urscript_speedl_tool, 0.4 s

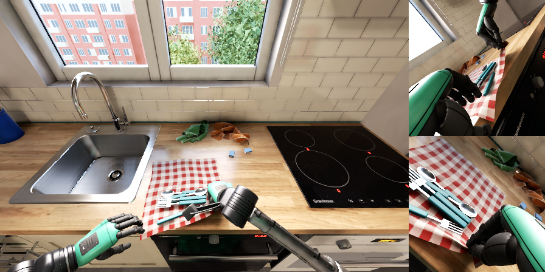R 32 507 246, -3 100 -3, -20 2 98, 0, tips 13 42 125, 22 48 125, 3 51 126, -13 47 122, -28 49 110. L -215 537 165, 43 83 36, -63 56 -54, 45, tips 15 -17 124, 21 -77 126, 4 -77 125, -13 -77 122, -28 -79 109. Base. Head 0 39. Camera 714, 0 64 77, 100 0 0

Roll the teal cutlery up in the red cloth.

speedl(in_tool([0.000, 0.000, 0.000, 0.00, 0.00, 0.00]), a=5) # right
rq_move(255) # right
set_thumb([0.000, 0.000, 0.000]) # right
set_index([0.000, 0.000, 0.000]) # right
set_middle([0.000, 0.000, 0.000]) # right
set_ring([0.000, 0.000, 0.000]) # right
set_little([0.000, 0.000, 0.000]) # right
speedl(in_tool([0.005, 0.012, 0.007, 0.10, 0.05, 0.09]), a=5) # left
rq_move(134) # left
set_thumb([0.000, 0.000, 0.000]) # left
set_index([0.000, 0.000, 0.000]) # left
set_middle([0.000, 0.000, 0.000]) # left
set_ring([0.000, 0.000, 0.000]) # left
set_little([0.000, 0.000, 0.000]) # left
set_base([0.000, 0.000, 0.000])
set_head([0.00, 0.00])
